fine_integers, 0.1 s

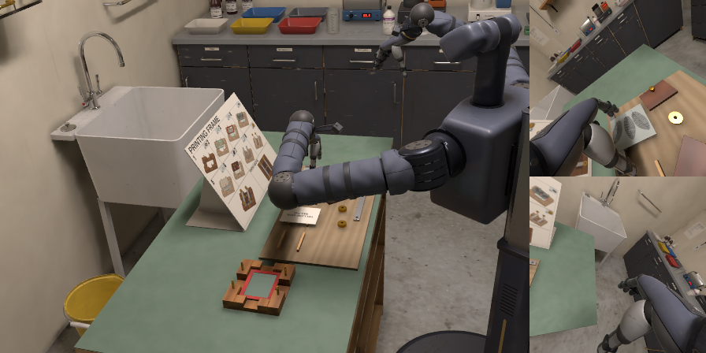R 538 -247 293, 0 0 -100, 100 0 0, 96, tips 15 -12 123, 21 106 124, 4 106 125, -13 107 122, -28 104 102. L 555 106 78, 0 0 -100, -61 79 0, 95, tips 14 8 124, 24 -102 125, 7 -102 125, -10 -40 66, -21 -39 59. Base. Camera -607 1228 966, 68 -54 -50, -65 -75 -8
53802,-24706,29267,22214,22212,-13,9600,1494,-1202,12307,2111,10563,12425,395,10632,12533,-1254,10667,12163,-2815,10435,10223,55451,10638,7820,10128,-29709,61,9528,1449,836,12407,2373,-10217,12518,676,-10168,12515,-959,-4004,6567,-2112,-3919,5943,0,0,0

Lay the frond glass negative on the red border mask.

53749,-24665,29298,22215,22219,-5,9600,1492,-1200,12307,2112,10562,12425,393,10631,12533,-1256,10666,12164,-2816,10434,10224,56712,8476,6730,9087,-30117,144,9506,1452,925,12410,2369,-10221,12516,673,-10163,12513,-961,-4020,6528,-2136,-3966,5896,3,0,1
